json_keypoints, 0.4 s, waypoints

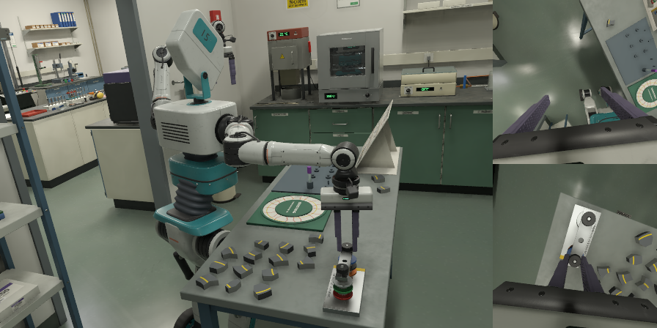R -83 -740 933, 0 0 -100, -53 85 0, 29. L 437 243 1277, 0 0 -100, 0 -100 0, 128. Base. Camera -919 -1236 1519, 66 67 -32, 69 -72 -10
{"right": {"points": [-82.3, -740.0, 1052.7, -69.7, -761.0, 932.7, -95.7, -719.7, 932.7]}, "left": {"points": [437.2, 242.9, 1396.7, 437.3, 168.9, 1276.7, 437.3, 316.9, 1276.6]}, "base": [0.0, 0.0, 0.000]}

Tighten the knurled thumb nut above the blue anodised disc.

{"right": {"points": [-82.2, -740.5, 1052.8, -89.7, -758.3, 932.8, -75.8, -722.4, 932.8]}, "left": {"points": [437.2, 242.8, 1396.8, 437.2, 168.8, 1276.8, 437.2, 316.8, 1276.8]}}
